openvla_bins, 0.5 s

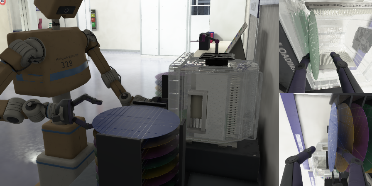R -142 68 976, 99 2 -12, 2 96 29, 55, tips 0 -36 146, 0 36 147. L 185 70 1373, 83 7 -56, -8 -97 -24, 54, tips 0 22 157, 0 -49 155. Base. Camera 1455, -2 -96 -29

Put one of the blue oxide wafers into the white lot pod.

128 128 128 128 128 128 112 128 128 128 128 127 127 128 128 128 128 128 128 255 128 142 123 128 112 121 128 128 128
